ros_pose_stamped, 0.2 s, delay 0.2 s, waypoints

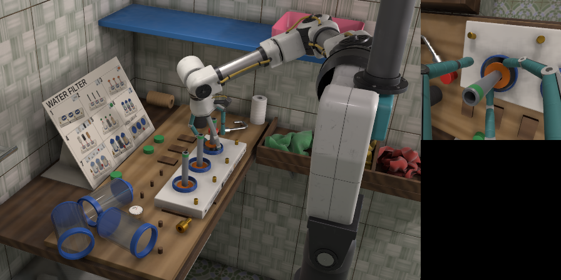R 447 -538 862, -16 -35 -93, 35 86 -38, 56, tips 0 -40 200, 28 14 201, -28 14 201. Base. Camera -25 849 1702, 29 -82 -50, -93 -36 5
pose: {position: {x: 0.4469, y: -0.5377, z: 0.8623}, orientation: {x: -0.188, y: -0.963, z: 0.189, w: 0.044}}
gripper: {position: 0.0555}
thumb: {thumb_x: 0.0000, thumb_y: -0.0404, thumb_z: 0.1996}
index: {index_x: 0.0277, index_y: 0.0142, index_z: 0.2011}
middle: {middle_x: -0.0278, middle_y: 0.0136, middle_z: 0.2009}
base: {forward: 0.0000, left: 0.0000, turn_left: 0.000}

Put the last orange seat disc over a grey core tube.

pose: {position: {x: 0.4474, y: -0.5394, z: 0.8623}, orientation: {x: -0.188, y: -0.963, z: 0.188, w: 0.041}}
gripper: {position: 0.0406}
thumb: {thumb_x: 0.0000, thumb_y: -0.0406, thumb_z: 0.1997}
index: {index_x: 0.0205, index_y: 0.0134, index_z: 0.1998}
middle: {middle_x: -0.0205, middle_y: 0.0117, middle_z: 0.1991}
base: {forward: 0.0001, left: -0.0001, turn_left: 0.000}
